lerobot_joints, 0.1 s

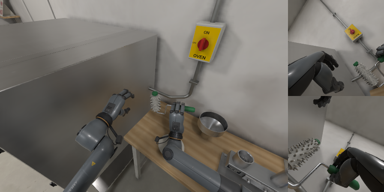R joints 26 30 -61 100 88 73 -82, 614 -52 221, 99 -13 -2, 4 14 99, 19, tips 17 25 124, 25 60 125, 6 60 125, -14 61 121. L joints -18 21 -17 136 -15 -23 31, 525 176 283, 79 -21 -57, -57 9 -82, 47, tips 17 -15 123, 26 -79 124, 6 -79 125, -13 -41 66. Torso joints 705. Base. Camera 134 18 670, 75 16 -64, 21 -98 0
{"right_j1.pos": 26.3, "right_j2.pos": 30.1, "right_j3.pos": -61.2, "right_j4.pos": 100.3, "right_j5.pos": 88.1, "right_j6.pos": 73.2, "right_j7.pos": -81.8, "right_grip.pos": 20, "right_thumb_x.pos": 17.0, "right_thumb_y.pos": 24.6, "right_thumb_z.pos": 123.5, "right_index_x.pos": 24.7, "right_index_y.pos": 59.9, "right_index_z.pos": 124.5, "right_middle_x.pos": 5.6, "right_middle_y.pos": 60.1, "right_middle_z.pos": 124.6, "right_ring_x.pos": -13.9, "right_ring_y.pos": 61.3, "right_ring_z.pos": 120.8, "left_j1.pos": -17.8, "left_j2.pos": 20.7, "left_j3.pos": -17.5, "left_j4.pos": 135.8, "left_j5.pos": -15.2, "left_j6.pos": -22.7, "left_j7.pos": 31.3, "left_grip.pos": 49, "left_thumb_x.pos": 17.1, "left_thumb_y.pos": -15.0, "left_thumb_z.pos": 123.4, "left_index_x.pos": 26.4, "left_index_y.pos": -78.6, "left_index_z.pos": 124.2, "left_middle_x.pos": 5.6, "left_middle_y.pos": -79.1, "left_middle_z.pos": 124.8, "left_ring_x.pos": -13.1, "left_ring_y.pos": -40.6, "left_ring_z.pos": 66.2, "t1.pos": 704.9, "forward.pos": 0.0, "left.pos": 0.0, "turn_left.pos": 0.0}

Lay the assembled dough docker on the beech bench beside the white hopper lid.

{"right_j1.pos": 28.2, "right_j2.pos": 19.1, "right_j3.pos": -58.5, "right_j4.pos": 89.5, "right_j5.pos": 91.1, "right_j6.pos": 77.6, "right_j7.pos": -82.9, "right_grip.pos": 4, "right_thumb_x.pos": 22.4, "right_thumb_y.pos": 58.7, "right_thumb_z.pos": 110.5, "right_index_x.pos": 23.7, "right_index_y.pos": 43.4, "right_index_z.pos": 118.4, "right_middle_x.pos": 5.6, "right_middle_y.pos": 49.8, "right_middle_z.pos": 119.9, "right_ring_x.pos": -14.9, "right_ring_y.pos": 58.4, "right_ring_z.pos": 119.9, "left_j1.pos": -17.9, "left_j2.pos": 20.7, "left_j3.pos": -17.5, "left_j4.pos": 135.9, "left_j5.pos": -15.2, "left_j6.pos": -22.6, "left_j7.pos": 31.3, "left_grip.pos": 50, "left_thumb_x.pos": 17.2, "left_thumb_y.pos": -14.7, "left_thumb_z.pos": 123.4, "left_index_x.pos": 26.3, "left_index_y.pos": -78.8, "left_index_z.pos": 124.2, "left_middle_x.pos": 5.6, "left_middle_y.pos": -79.1, "left_middle_z.pos": 124.8, "left_ring_x.pos": -13.3, "left_ring_y.pos": -40.5, "left_ring_z.pos": 66.3, "t1.pos": 705.0, "forward.pos": 0.0, "left.pos": 0.0, "turn_left.pos": 0.0}
